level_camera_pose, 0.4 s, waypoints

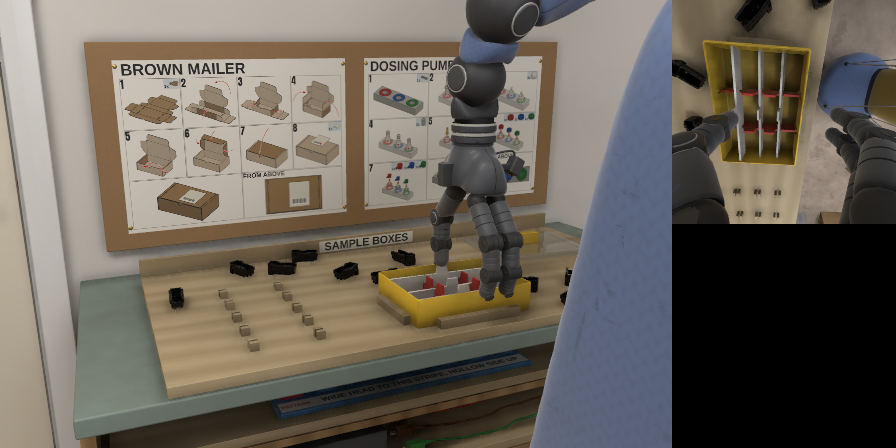R 184 280 838, -1 100 0, 36 0 -93, 121, tips 0 -73 177, 15 71 178, -15 70 178. Base. Camera 364, 0 25 97, 100 1 0
R546570459499600500536500407121t500500500i500500500m500500500 B500500500

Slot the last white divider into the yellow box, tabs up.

R546573459500600499536499407119t500502500
